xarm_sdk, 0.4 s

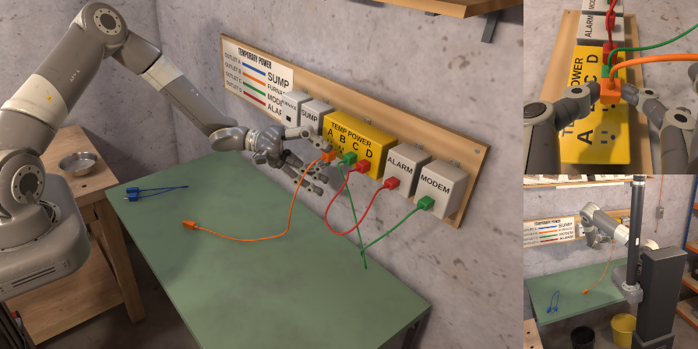R 741 -93 360, 59 -80 -2, -2 1 -100, 19, tips 0 -22 175, 30 94 177, 0 20 178, -30 94 176. Camera 150 -733 887, 44 70 -57, 84 -54 -1
arm.set_servo_cartesian([740.6, -92.6, 359.6, -91.4, -0.6, -143.5])
arm.set_gripper_position(106)
arm.move_thumb(0.0, -22.5, 175.1)
arm.move_index(30.3, 93.8, 176.5)
arm.move_middle(0.0, 19.8, 177.8)
arm.move_ring(-30.3, 93.9, 176.4)

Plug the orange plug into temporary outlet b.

arm.set_servo_cartesian([749.3, -91.0, 359.4, -91.9, -0.8, -143.0])
arm.set_gripper_position(22)
arm.move_thumb(0.0, -10.7, 170.7)
arm.move_index(30.3, 94.0, 176.4)
arm.move_middle(0.0, -1.4, 169.5)
arm.move_ring(-30.3, 94.0, 176.2)
